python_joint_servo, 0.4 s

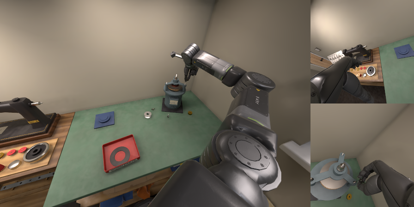R joints 91 86 -80 82 -126 87 -111, 392 -689 289, 0 0 -100, 25 -97 0, 6, tips 15 35 124, 24 56 126, 6 56 125, -11 43 56, -22 42 51. L joints 111 37 -85 95 -103 86 -123, 531 146 418, 0 0 -100, -100 0 0, 96, tips 15 12 123, 21 -106 124, 4 -106 125, -13 -107 122, -28 -104 102. Torso joints 348. Base. Head -44 40. Camera 58 -61 649, 54 -53 -65, -69 -72 1
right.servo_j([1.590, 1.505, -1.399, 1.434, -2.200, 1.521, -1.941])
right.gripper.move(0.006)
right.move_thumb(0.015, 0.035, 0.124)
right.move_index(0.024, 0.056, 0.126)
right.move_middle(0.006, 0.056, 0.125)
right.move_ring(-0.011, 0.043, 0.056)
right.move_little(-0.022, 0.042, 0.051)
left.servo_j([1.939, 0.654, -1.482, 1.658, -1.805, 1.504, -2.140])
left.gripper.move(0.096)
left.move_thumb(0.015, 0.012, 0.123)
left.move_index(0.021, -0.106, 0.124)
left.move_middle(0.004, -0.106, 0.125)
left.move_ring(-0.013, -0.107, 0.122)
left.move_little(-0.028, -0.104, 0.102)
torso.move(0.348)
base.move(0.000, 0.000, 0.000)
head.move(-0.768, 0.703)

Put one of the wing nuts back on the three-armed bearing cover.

right.servo_j([1.566, 1.490, -1.419, 1.415, -2.206, 1.493, -1.899])
right.gripper.move(0.000)
right.move_thumb(0.016, 0.044, 0.122)
right.move_index(0.022, 0.050, 0.124)
right.move_middle(0.006, 0.052, 0.123)
right.move_ring(-0.011, 0.044, 0.055)
right.move_little(-0.021, 0.041, 0.051)
left.servo_j([1.931, 0.656, -1.485, 1.662, -1.810, 1.498, -2.136])
torso.move(0.352)
